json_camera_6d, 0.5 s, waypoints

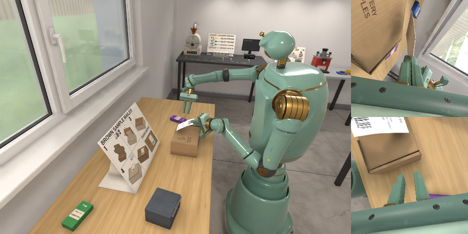R 71 -35 1406, -18 98 3, -94 -18 27, 19. L 106 30 1258, -65 -7 76, -35 -86 -38, 0. Base. Camera 785, 3 -88 -48
{"right": {"position": [0.071, -0.035, 1.406], "rotation": [-0.275, -0.025, -0.961, -0.945, -0.179, 0.275], "gripper": 0.019}, "left": {"position": [0.106, 0.030, 1.258], "rotation": [-0.679, 0.509, -0.529, -0.348, -0.858, -0.379], "gripper": 0.000}, "base": [0.000, 0.000, 0.000]}

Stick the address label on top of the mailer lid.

{"right": {"position": [0.058, 0.011, 1.346], "rotation": [-0.275, -0.025, -0.961, -0.945, -0.179, 0.275], "gripper": 0.019}, "left": {"position": [0.118, 0.067, 1.275], "rotation": [-0.679, 0.509, -0.529, -0.347, -0.858, -0.379], "gripper": 0.000}, "base": [0.000, 0.000, 0.000]}
